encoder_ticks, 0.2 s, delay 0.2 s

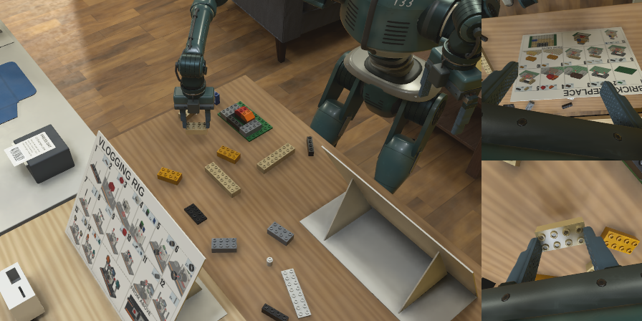R joints 62 59 -78 94 74 -79 -6, 464 -331 81, 1 -1 -100, -66 75 -1, 57. L joints 125 65 -92 114 117 -111 24, 351 288 420, 0 0 -100, 50 87 0, 110. Torso joints 392. Base. Camera 1229 515 1144, -51 -45 -73, -66 75 0
2759,2714,1164,3115,2895,1144,1981,57,3476,2786,1002,3342,3381,789,2319,110,392,0,0,2048

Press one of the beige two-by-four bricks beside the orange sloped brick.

2738,2778,1143,3380,2861,1121,1862,47,3475,2786,1002,3342,3381,789,2319,110,392,0,0,2048
